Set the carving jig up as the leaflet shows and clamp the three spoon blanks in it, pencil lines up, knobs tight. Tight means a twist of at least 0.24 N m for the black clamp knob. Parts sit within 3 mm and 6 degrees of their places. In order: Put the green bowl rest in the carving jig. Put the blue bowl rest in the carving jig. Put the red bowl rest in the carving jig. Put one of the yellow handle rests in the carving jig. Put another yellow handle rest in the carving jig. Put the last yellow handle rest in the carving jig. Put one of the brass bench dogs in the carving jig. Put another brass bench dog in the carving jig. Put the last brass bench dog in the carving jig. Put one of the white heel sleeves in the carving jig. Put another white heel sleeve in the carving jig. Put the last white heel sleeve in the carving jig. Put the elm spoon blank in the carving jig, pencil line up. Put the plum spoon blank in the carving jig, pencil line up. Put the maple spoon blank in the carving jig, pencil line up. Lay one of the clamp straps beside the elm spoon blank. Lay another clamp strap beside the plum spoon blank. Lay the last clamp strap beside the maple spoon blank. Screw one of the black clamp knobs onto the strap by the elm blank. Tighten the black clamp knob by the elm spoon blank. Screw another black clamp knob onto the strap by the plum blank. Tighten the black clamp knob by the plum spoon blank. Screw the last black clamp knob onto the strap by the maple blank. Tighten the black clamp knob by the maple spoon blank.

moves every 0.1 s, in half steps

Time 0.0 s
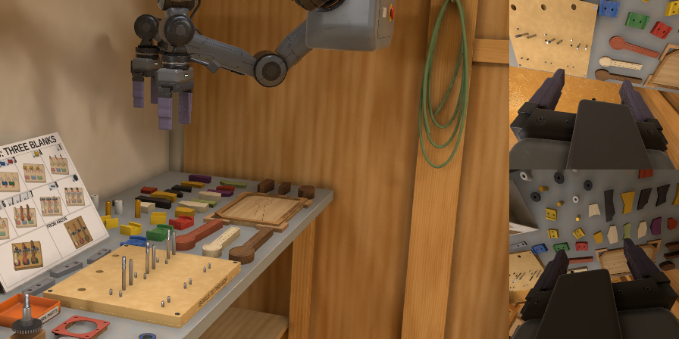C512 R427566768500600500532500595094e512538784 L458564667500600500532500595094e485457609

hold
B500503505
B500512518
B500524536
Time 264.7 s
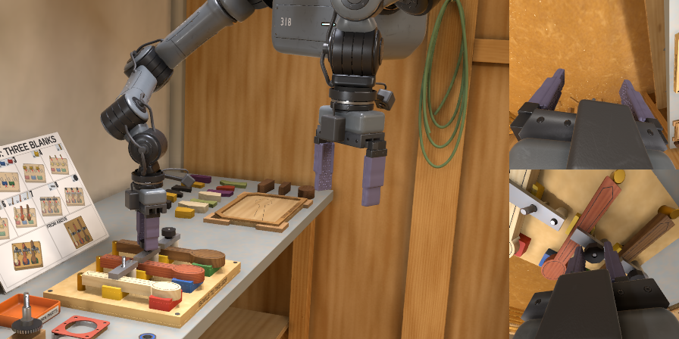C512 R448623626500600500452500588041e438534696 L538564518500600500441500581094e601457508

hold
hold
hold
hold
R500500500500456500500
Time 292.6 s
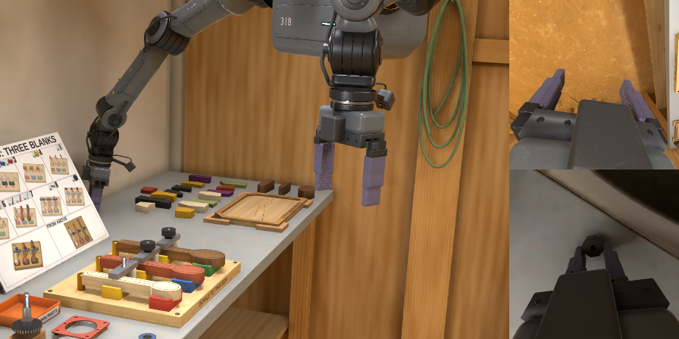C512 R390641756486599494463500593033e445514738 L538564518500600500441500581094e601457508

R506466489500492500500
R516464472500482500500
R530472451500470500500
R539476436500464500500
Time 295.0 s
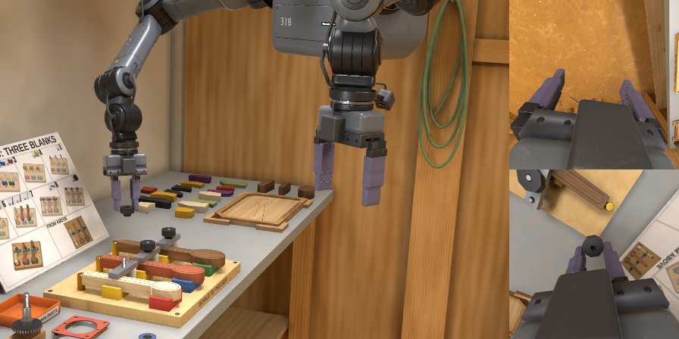C512 R429615668506599486410499456033e438501737 L538564518500600500441500581094e601457508

R523486425500462500500
R519486424500462500500
R517488424500462500500
R517488424500462500500
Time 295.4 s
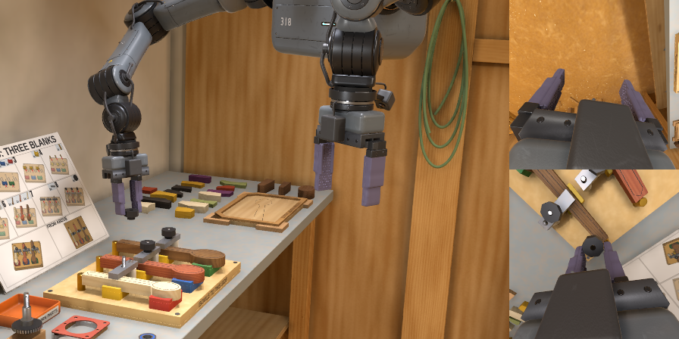C512 R433613652510599489427499432033e433507726 L538564518500600500441500581094e601457508

R517488424500462500500e471520427
R515486421502462500500
R513486421502462500500
R513488423500462500500
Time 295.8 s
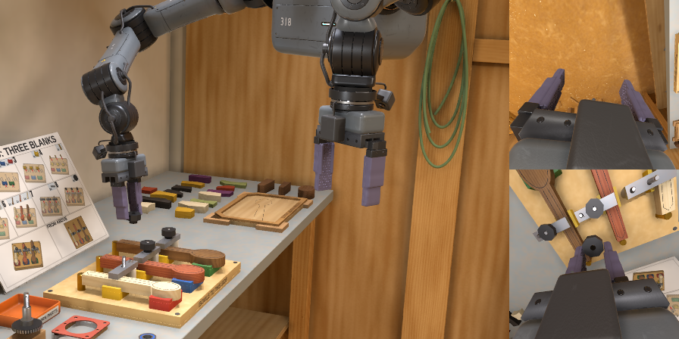C512 R437610634512599493449500414033e427512709 L538564518500600500441500581094e601457508

R509490424500462500500
R507490422500462500500
R505490422500462500500
R503492421500462500500
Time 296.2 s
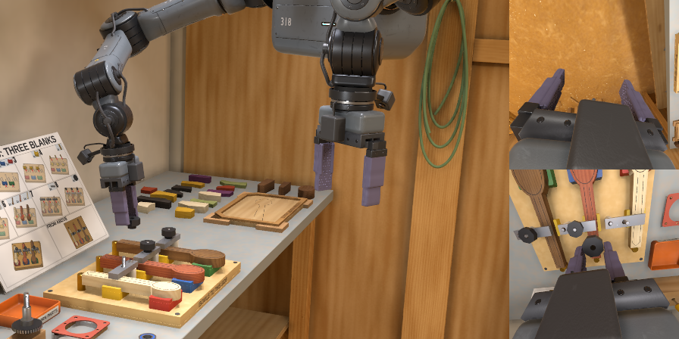C512 R438608617514599496477500403033e424514691 L538564518500600500441500581094e601457508

R501494423500462500500
R498500428500464500500e501488413
R496504438500468500500e500476416
R494508458500478502500e503484442
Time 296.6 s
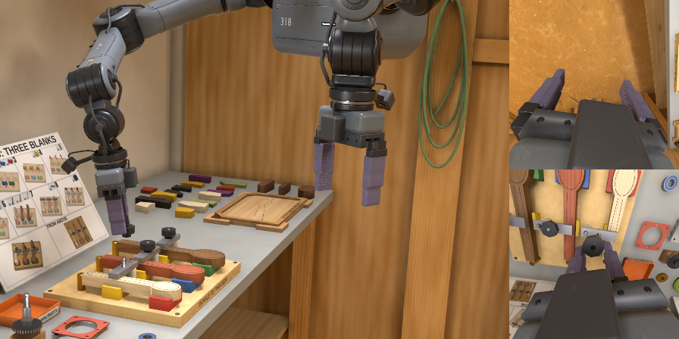C512 R437608602515599500503500400033e424511671 L538564518500600500441500581094e601457508

R496514479500488502500e506500471
R499512494e502502488
R500504498
hold
hold
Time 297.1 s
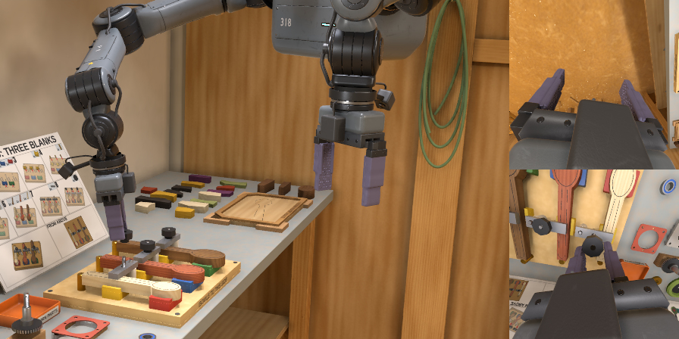C512 R437610601514599501506500400033e425511667 L538564518500600500441500581094e601457508

R498512500500500498500
R498526500501498496500
R500530500
R498528502
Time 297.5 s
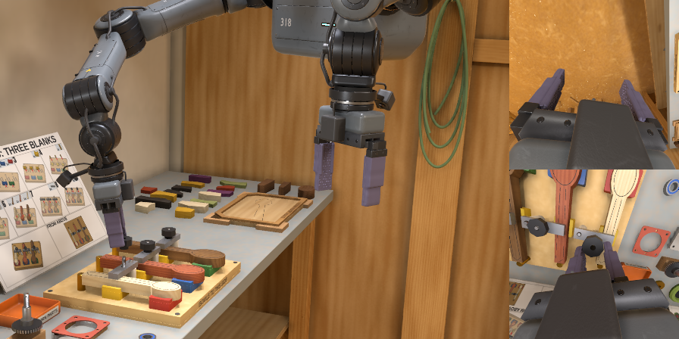C512 R437614601516599501507500400033e426513665 L538564518500600500441500581094e601457508

R498522502
R500516500
R500514500
R500514500
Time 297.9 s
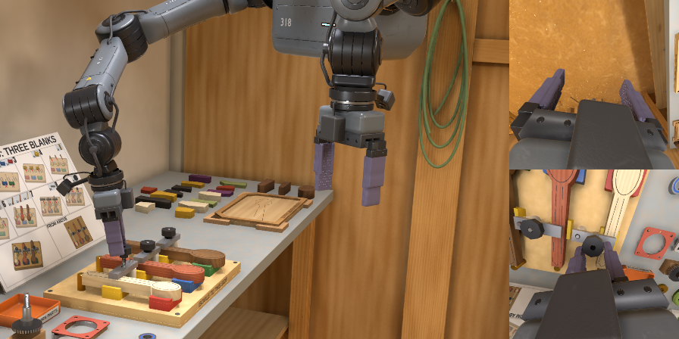C512 R437618601516599501507500400033e427515665 L538564518500600500441500581094e601457508

R500514500
R500514500
R500512500
R500512500
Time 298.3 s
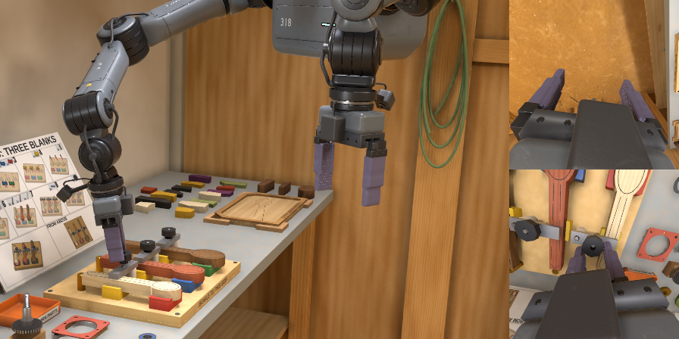C512 R437621601516599501507500400033e428517664 L538564518500600500441500581094e601457508

hold
hold
R500502500500500500514
R500502500500500500509
hold
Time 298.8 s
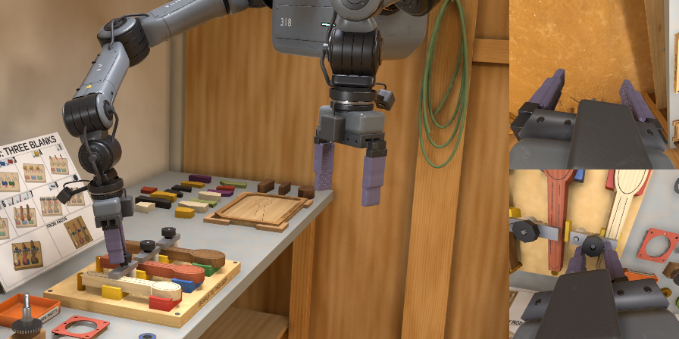C512 R437622601516599501507500400038e428517664 L538564518500600500441500581094e601457508

R500502500
hold
hold
hold
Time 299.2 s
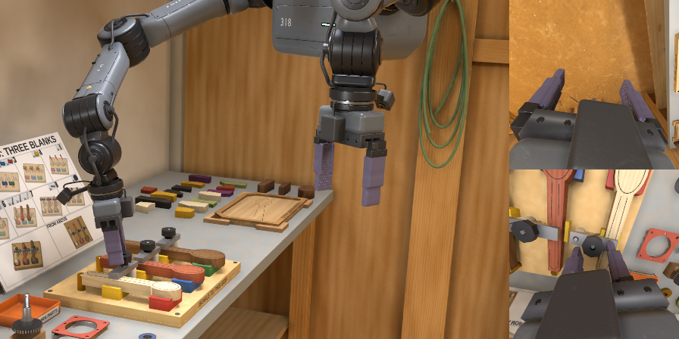C512 R437622601516599501507500400042e429517664 L538564518500600500441500581094e601457508

R502500500499500506500
R506500501498500510500
R510502502499500514500
R510500500499500518500
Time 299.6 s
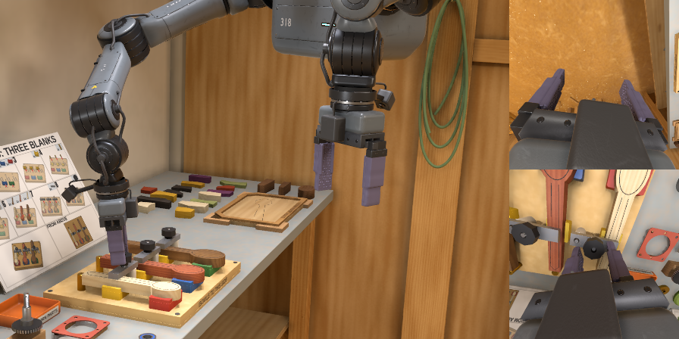C512 R438622601509600501507500400042e428517665 L538564518500600500441500581094e601457508

R508500500499500516500
R506500501500494512500
R504500501499456506500
R500500498500418502500
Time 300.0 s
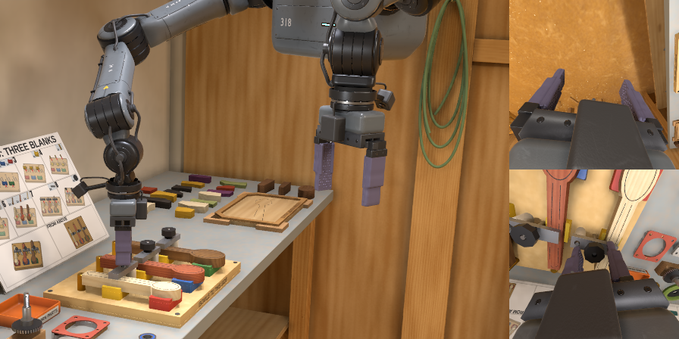C512 R439622601500600500521500402042e428517664 L538564518500600500441500581094e601457508

R498500500500400500500
R500500500500396500500
R500500500500398500500e494468478
R500500500500398500500
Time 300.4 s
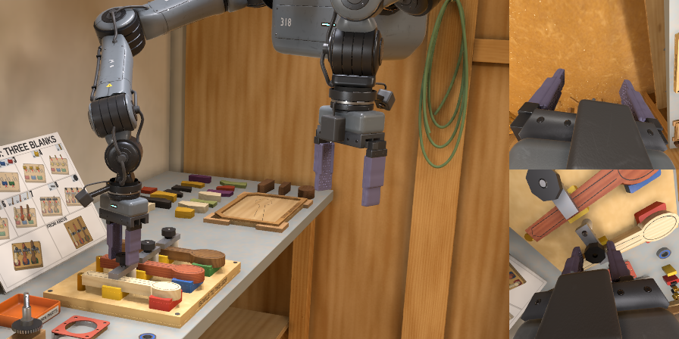C512 R439622601500600500583500444042e427511660 L538564518500600500441500581094e601457508

R500498500500398500500
R500500502500396500500
R500500500500396500500
R500500498500398500500
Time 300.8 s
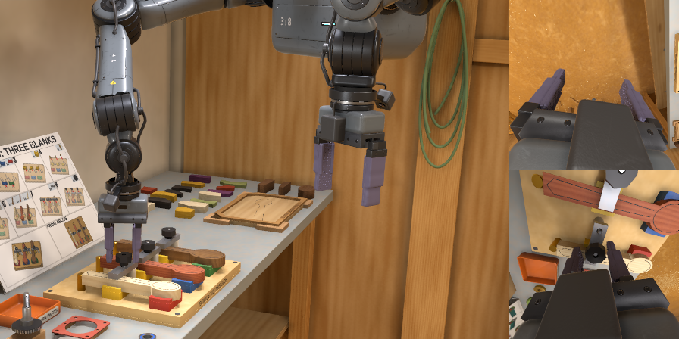C512 R439622601500600500598501520042e426504656 L538564518500600500441500581094e601457508

R500498498500398500500e501486486
R500498500502404500500e500500500
R500500502500440500500
R500502500500480500500
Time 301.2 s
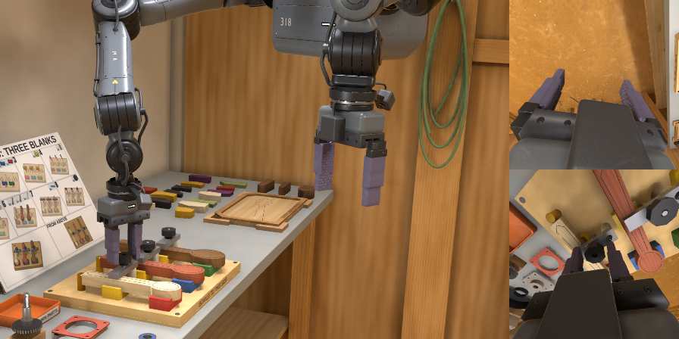C512 R439622601500600500567500575042e426503654 L538564518500600500441500581094e601457508

R498500500
R500500500500500500460
R500500502500500500460
R500500500500502500460
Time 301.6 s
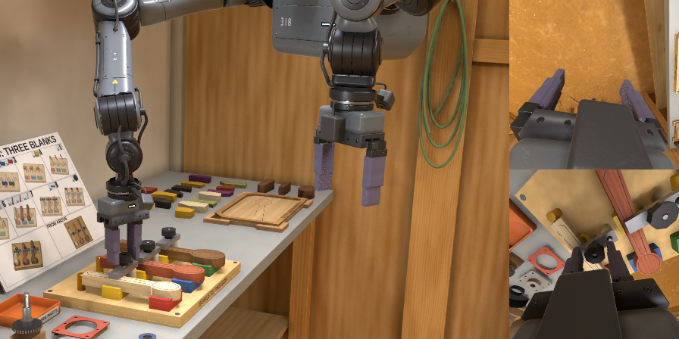C512 R439622601499600500566500576042e426503654 L538564518500600500441500581094e601457508

hold
R500500500500500500466
hold
hold
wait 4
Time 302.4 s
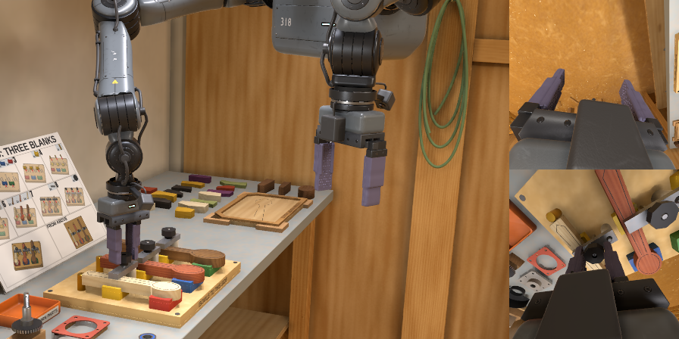C512 R439622601500600500566500575033e426503654 L538564518500600500441500581094e601457508

R500500498500546500500
R500500498500592500500
R500500498498608500500
R498500498498610500500
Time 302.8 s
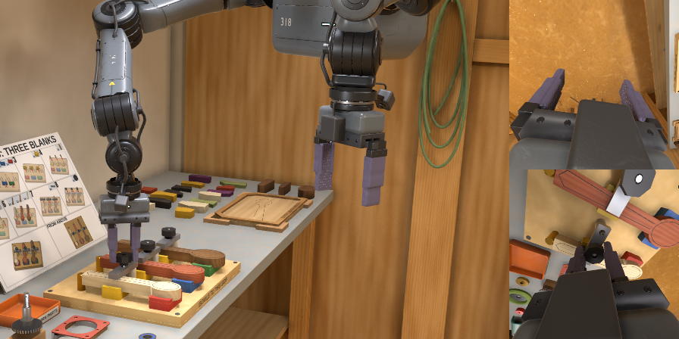C512 R439622601500600500595500530033e426507658 L538564518500600500441500581094e601457508

R498500498500608500500
R498500498500608500500
R498500498498608500500
R498500498498608500500
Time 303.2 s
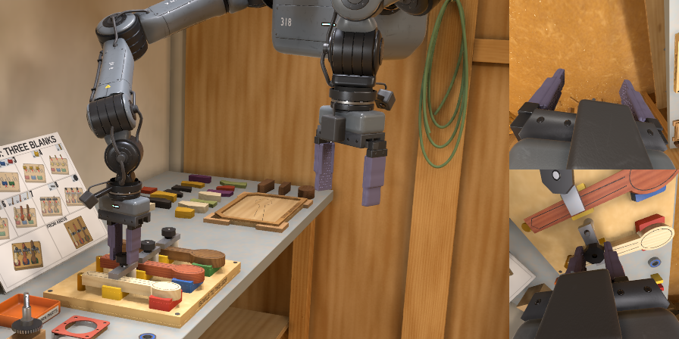C512 R440622601500600500581500442033e427514663 L538564518500600500441500581094e601457508

R496500497500610500500
R496500497500610500500
R496500499500610502500
R496500499500608502500
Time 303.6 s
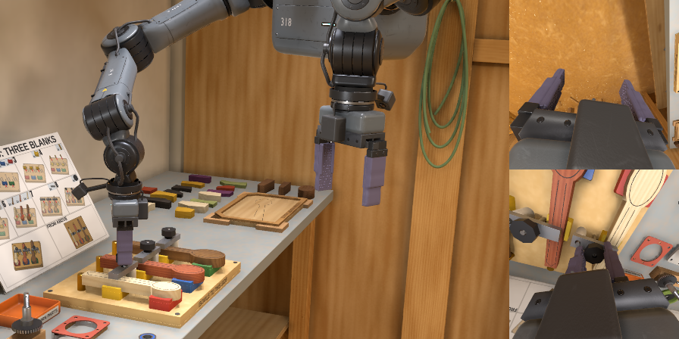C512 R440622601500600500512500401033e430521666 L538564518500600500441500581094e601457508

R496500499500608502500
R496500499500610502500e510520512
R496500499500610500500
R496500501500608500500
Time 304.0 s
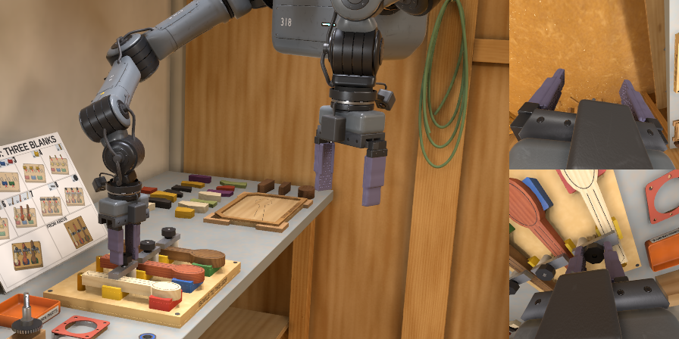C512 R440622601500600500435500424033e433526669 L538564518500600500441500581094e601457508

R496500501500608502500
R498500502500608502500
R498500502500610500500
R498500502500608500500
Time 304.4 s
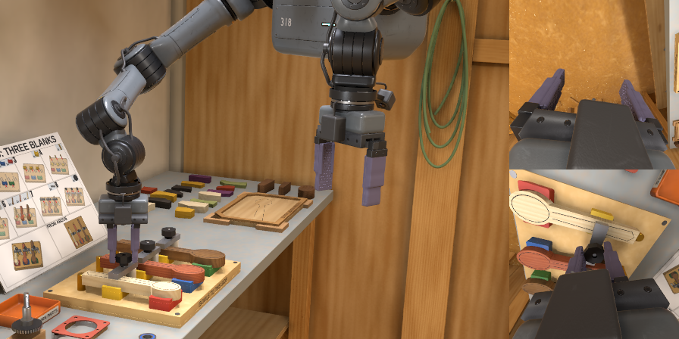C512 R439623601500600500400500497033e436532671 L538564518500600500441500581094e601457508

R498500502500608500500e513516507
R498500502500610500500e504504503
R500500502500610500500e498498500
R500500502500600500514e500500502
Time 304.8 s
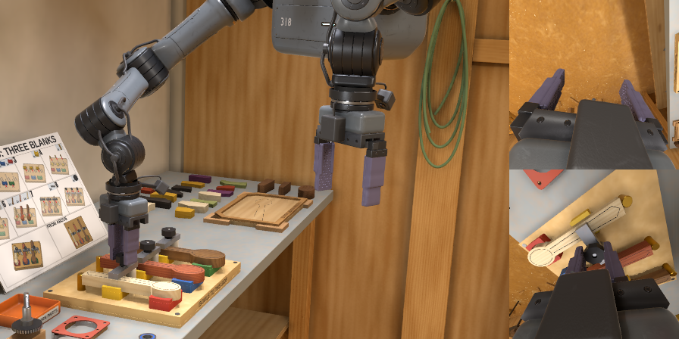C512 R439623601500600500430500571033e438534672 L538564518500600500441500581094e601457508

R500500502500562500507
hold
hold
R502500498500500500500
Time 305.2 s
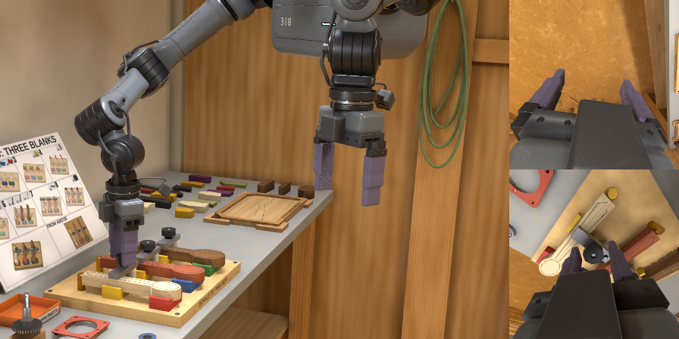C512 R439623601500600500444500583046e438534672 L538564518500600500441500581094e601457508

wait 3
R500500500
hold
hold
R500500500500456500500
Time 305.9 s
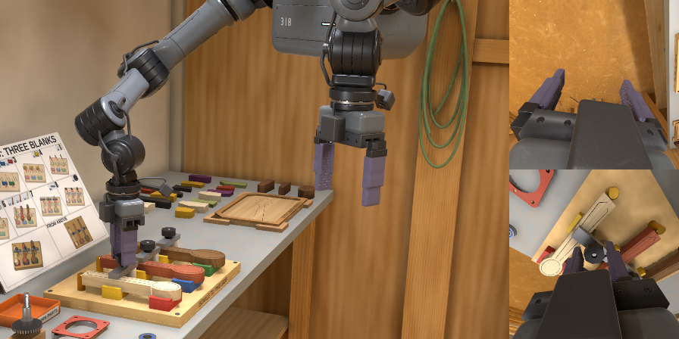C512 R439623601500600500444500583040e438534672 L538564518500600500441500581094e601457508

R500500500500412500500
R498500500500396500500
R500500500500396500500
R500498500500396500500e482472490
